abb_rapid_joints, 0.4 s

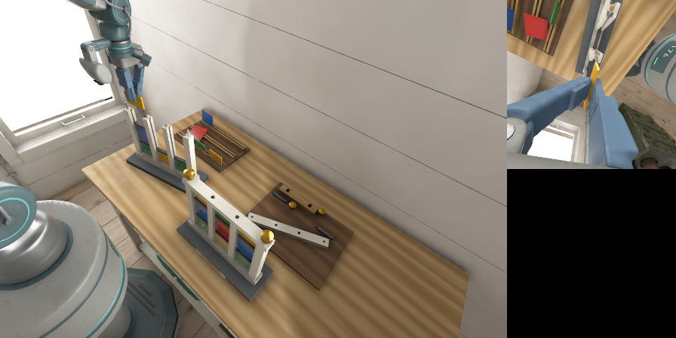R joints -19 13 108 0 60 -78, 473 155 1046, -2 0 -100, -99 -13 2, 3. Torso joints 144. Base. Camera 91 -517 1500, 60 32 -73, 56 -82 11
MoveAbsJ [-19.2,13.4,107.9,0.3,60.0,-78.3], vmax, fine, tool0;
g_MoveTo 2.6;
Set_torso [144.4];
Set_base [0.0,0.0,0.0];

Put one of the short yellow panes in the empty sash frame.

MoveAbsJ [-19.2,15.6,110.3,0.4,56.0,-78.3], vmax, fine, tool0;
g_MoveTo 0.0;
